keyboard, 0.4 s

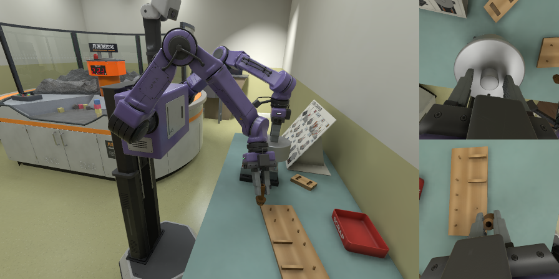R 174 400 523, 8 85 -52, -99 0 -16, 18. L 270 307 761, 0 100 0, -24 0 -97, 56. Base. Camera 507, 1 40 92, 100 -2 0

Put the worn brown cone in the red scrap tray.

R> d92 f1 s24 q16 x18 L> d4 r41 w19
